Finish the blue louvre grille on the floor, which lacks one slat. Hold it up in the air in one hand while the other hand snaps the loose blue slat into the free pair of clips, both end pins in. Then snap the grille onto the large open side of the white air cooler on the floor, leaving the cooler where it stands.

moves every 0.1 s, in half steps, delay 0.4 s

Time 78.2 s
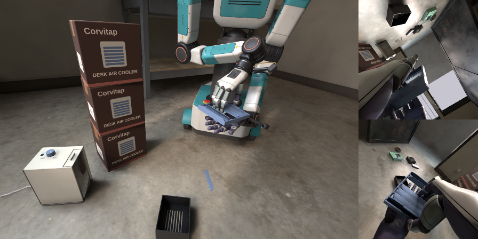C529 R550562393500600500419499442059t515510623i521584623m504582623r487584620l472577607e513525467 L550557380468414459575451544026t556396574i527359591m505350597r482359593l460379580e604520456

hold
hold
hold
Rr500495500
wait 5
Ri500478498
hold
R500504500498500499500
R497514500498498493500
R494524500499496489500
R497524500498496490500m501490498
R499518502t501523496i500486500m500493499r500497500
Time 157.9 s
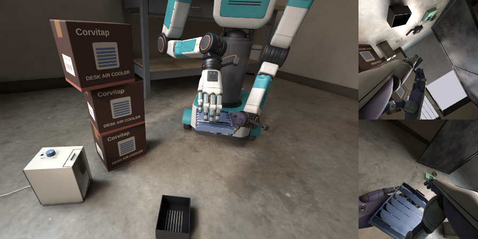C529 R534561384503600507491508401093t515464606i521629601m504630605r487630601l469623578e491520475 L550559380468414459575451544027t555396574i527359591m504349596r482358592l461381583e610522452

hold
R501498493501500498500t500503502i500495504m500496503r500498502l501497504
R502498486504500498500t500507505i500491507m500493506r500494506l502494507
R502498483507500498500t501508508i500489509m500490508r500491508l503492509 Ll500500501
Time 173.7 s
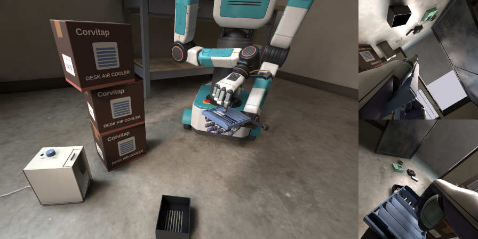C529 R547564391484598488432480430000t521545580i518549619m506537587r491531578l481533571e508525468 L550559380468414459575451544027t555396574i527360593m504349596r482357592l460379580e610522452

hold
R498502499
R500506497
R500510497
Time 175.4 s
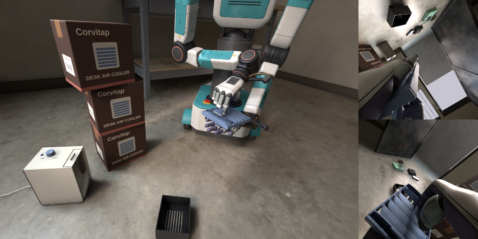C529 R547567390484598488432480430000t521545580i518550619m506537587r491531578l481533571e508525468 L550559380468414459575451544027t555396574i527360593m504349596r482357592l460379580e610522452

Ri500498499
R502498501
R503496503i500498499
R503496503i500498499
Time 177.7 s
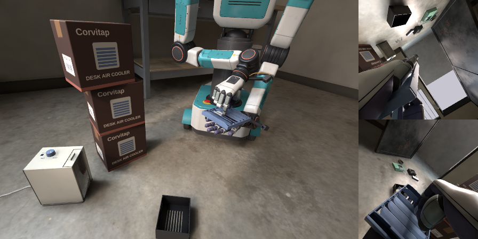C529 R546567390484598488432480430000t521545580i518550619m506537587r491531578l481533571e508525468 L550559380468414459575451544027t555396574i527360593m504349596r482357592l460379580e610522452

Ri500501500
R500500500
hold
hold
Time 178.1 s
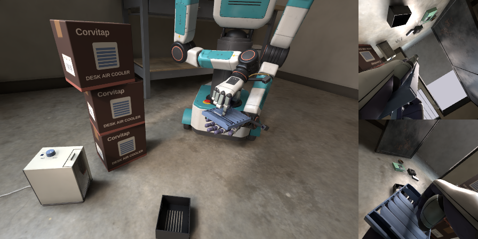C529 R546567390484598488432480430000t521545580i518549619m506537587r491531578l481533571e508525468 L550559380468414459575451545027t555396574i527360593m504349596r482357592l460379580e610522452

R498500499 Ll500501501
hold
R498500499 Lt499500500l500501500
R497500497 Lt500500501l500502501
hold
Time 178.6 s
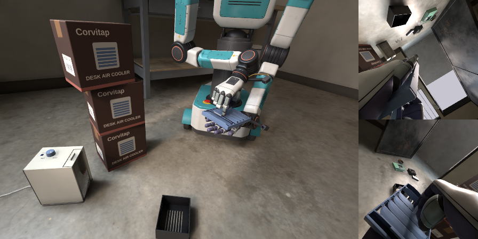C529 R546567390484598488432480430000t521545580i518549619m506537587r491531578l481533571e508525468 L550559380468414460575451545027t555396574i527360593m504349596r482357592l460379580e610522452

Ri499500500
hold
R499502502 Ll500501502
Lt500500499l500500501
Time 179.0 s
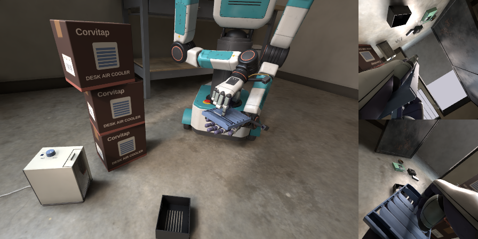C529 R546568390484598488432480430000t521545580i518549619m506537587r491531578l481533571e508525468 L550559380468414460575451545026t555396574i527360593m504349596r482357592l460380580e610522452

R500500500 Ll500501502
hold
Ri500499500 Ll500502502
Lt502500500
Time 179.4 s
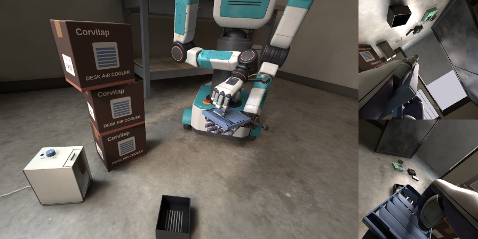C529 R546568390484598488432480430000t521545580i518549619m506537587r491531578l481533571e508525468 L550559380468414460575451545027t556396575i527360593m504349596r482357592l460381581e610522452

Ri500497499 Ll500501502
R497502500i500498499 Ll500501502
Ri500499499 Lt499500501l500501501
R498502499i500499499 Lt498500501
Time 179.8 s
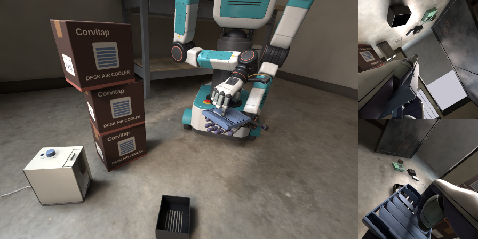C529 R546568390484598488432480430000t521545580i518548619m506537587r491531578l481533571e508525468 L550559380468414460575451545027t555396574i527360593m504349596r482357592l460381582e610522452

Ri500500499
Ri499501500 Lt499500500l501500500
Ri499502501 Ll500499500
R502498501i499502501
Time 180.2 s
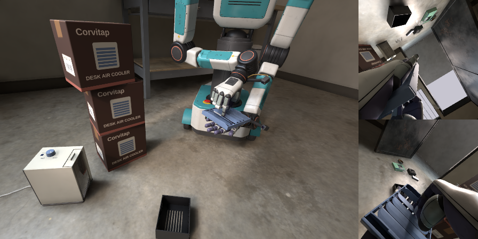C529 R545568390484598488432480430000t521545580i518547618m506537587r491531578l481533571e507525468 L550559380468414460575451545027t557396574i527360593m504349596r482357592l460381582e610522452

Ri500497499 Lt499499500
Ri500498499 Ll500501501
R500498500i500497499 Lt500499500l500502502
Ri500497499 Lt501500500
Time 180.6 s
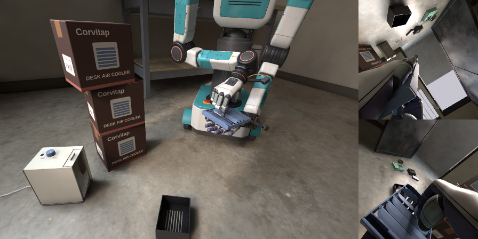C529 R545568389484598488432480430000t521545580i518547618m506537587r491531578l481533571e507525468 L550559380468414460575451545027t555396575i527360593m504349596r482357592l461380581e610522452

R502498501i501496498 Ll499500500
R502498501i501495497 Ll500499499
R502498501i501495498 Lt501500500
R502496501
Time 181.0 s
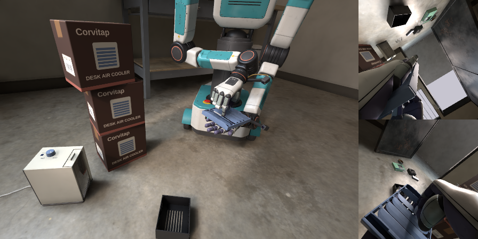C529 R545568389484598488432480430000t521545580i518546618m506537587r491531578l481533571e508525468 L550559380468414460575451545026t555396575i527360593m504349596r482357592l461380582e610522452

R503494503i501495498
R505494504
R507496504 Lt499499500
R507498504i499502501
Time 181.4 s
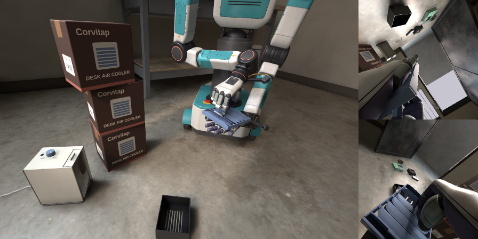C529 R546567390484598488432480430000t521545580i519544616m506537587r491531578l481533571e508525468 L550559380468414459575451544027t556396574i527360593m504349596r482357592l460380581e610522452

R505498504i499506503
Ri499506503 Lt499500500
Ri499506502
hold
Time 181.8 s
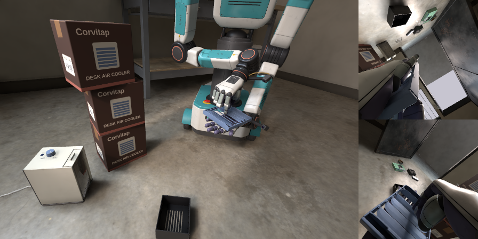C529 R547566390484598488432480430000t521545580i520540615m506537587r491531578l481533571e509525468 L550559380468414459575451544027t557396574i527360593m504349596r482357592l460380581e610522452

hold
R498486496e494502492
R495476490
R489482482
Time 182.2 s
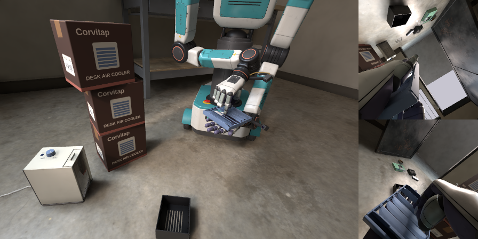C529 R547566391484598488432480430000t521545580i519548619m506537587r491531578l481533571e509525469 L550559380468414459575451544026t555396574i527360593m504349596r482357592l460380581e610522452

R484492476
R480498472
R478500473
R482508479
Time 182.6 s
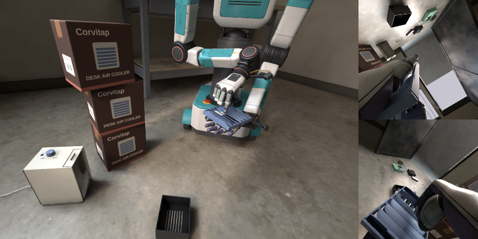C529 R547564390484598488432480429000t521545580i518549619m506537587r491531578l481533571e508525467 L550559380468414459575451544026t555396574i527360593m504349596r482357592l460380581e610522452

R486516485
R492520493
R497520497
R498512499
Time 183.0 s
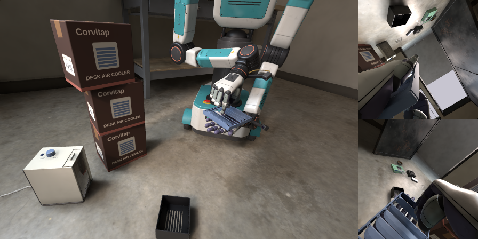C529 R543563384484598488432480430000t521545580i518549619m506537587r491531578l481533571e507526464 L550559380468414459575451544026t555396574i527360593m504349596r482357592l460380581e610522452

R497502497
R494498495
R492498493
R491500492
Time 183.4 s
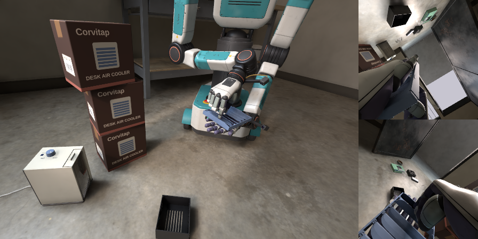C529 R541567382484598488432480430000t521545580i518549619m506537587r491531578l481533571e506526464 L550559380468414459575451544026t555396574i527360593m504349596r482357592l460380581e610522452

R492500491
R492498491 Lt499500500
R491498492i499501500
R491498492e488502489
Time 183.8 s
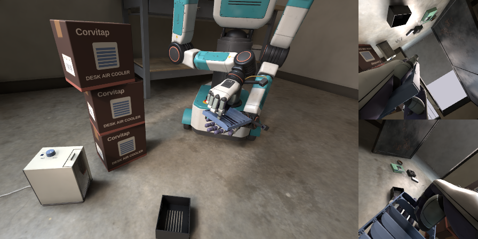C529 R540567381484598488432480430000t521545580i518549619m506537587r491531578l481533571e505526463 L550559380468414459575451544026t555396574i527360593m504349596r482357592l460380581e610522452

R492498491e488502489 Lt501500500
R492498491
R492498491
R492500493
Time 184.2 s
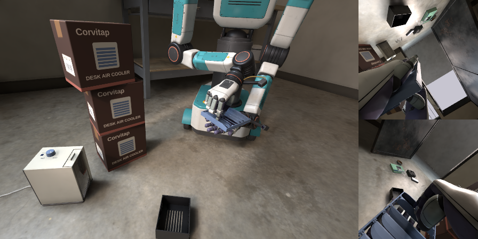C529 R538567379484598488432480430000t521545580i518549619m506537587r491531578l481533571e504526462 L550559380468414459575451545026t554396574i527360593m504349596r482357592l460380581e610522452

R494498495
R494498495
R495500496
R498500499
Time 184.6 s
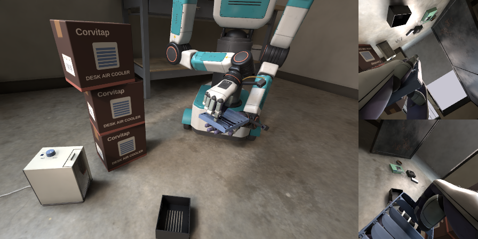C529 R536567377484598488432480430000t521545580i518549619m506537587r491531578l481533571e503526460 L550559380468414459575451545026t555396574i527360593m504349596r482357592l460380581e610522452

hold
hold
R503478503
R506460505
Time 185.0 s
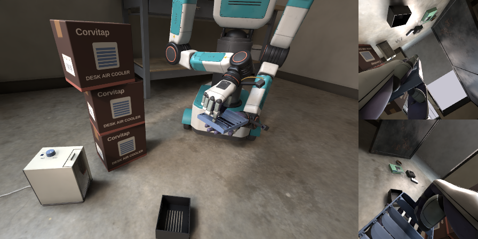C529 R535567376484598488432480430000t521545580i518549619m506537587r491531578l481533571e502526460 L550559380468414459575451544026t555396574i527360593m504349596r482357591l460380581e610522452

R512462511504504495500
R514474515508508488500
R515484519509512487500
R517492520510514485500
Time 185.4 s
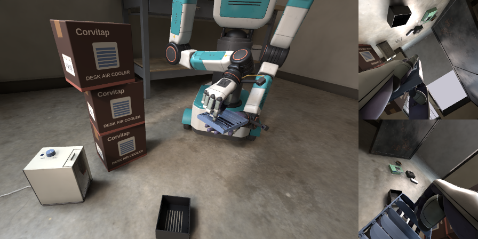C529 R535564376484598487432480430000t521545580i518550619m506537587r491531578l481533571e502526460 L550559380468414459575451545026t555396574i527360593m504349596r482357591l460380581e610522452

R517494520510514485500
R515492519510512485500e520498507
R514494518509510487500e516498506
R511496515506508490500e514498505
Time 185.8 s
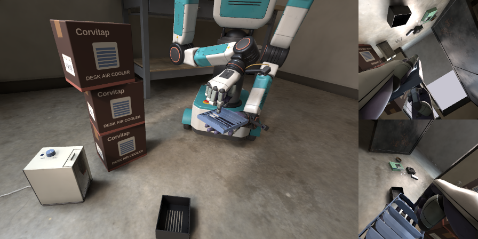C529 R539559380493600495425492434000t521545580i518550619m506537587r491531578l481533571e508526462 L550559380468414459575451544026t555396574i527360593m504349596r482357591l460380581e610522452

hold
R502498501501502498500
hold
hold
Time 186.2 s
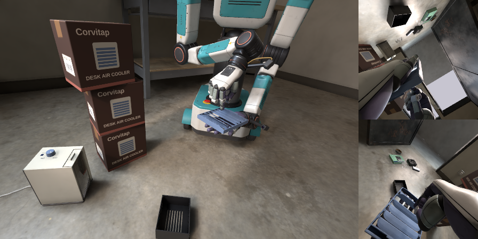C529 R542558384503600502420504441000t521545580i518550619m506537587r491531578l481533571e512526464 L550559380468414459575451544026t555396574i527360593m504349596r482357591l460380581e610522452

hold
Rt500500504i499508502
Rt498490526i498524504
Rt495466540i498542502
Rt494449535i499542498l501500500
Rt496457518i500527497
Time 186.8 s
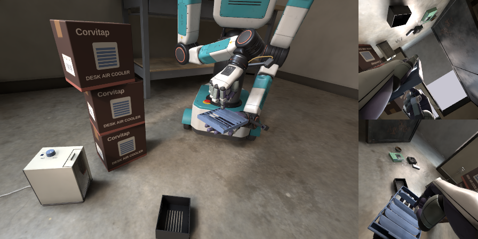C529 R543558385504600503419505441000t521545580i518550619m506537587r491531578l481533571e513526464 L550559380468414459575451544026t555396574i527360593m504349596r482357591l460380581e610522452

Ri500515496
Rt499489500i500507498l501500500
hold
Rt500500499i500498501
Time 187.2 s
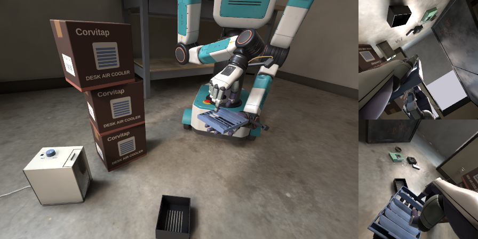C529 R543558385504600502419504441029t517518619i515588622m506537587r491531578l481533571e513526464 L550559380468414459575451544026t555396574i527360593m504349596r482357591l460380581e610522452

Rt500506499i500493502
R502502501t501509500i500491503
R502504501t500510500i499490502
R500504500t500510496i500491497
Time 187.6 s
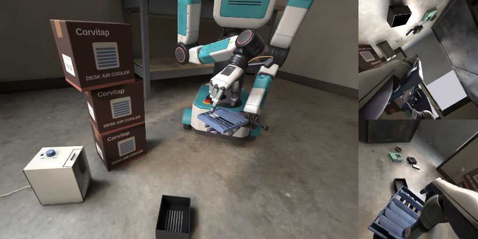C529 R543558385504600502419504441063t515491623i515603619m506537587r491531578l481532570e513526464 L550559380468414459575451544026t555396574i527360593m504349596r482357591l460380581e610522452

R499504502t500511490i500490492
Rt500510488i501491487
R500502500t500509489i501490487
R500504500t501509492i501490491
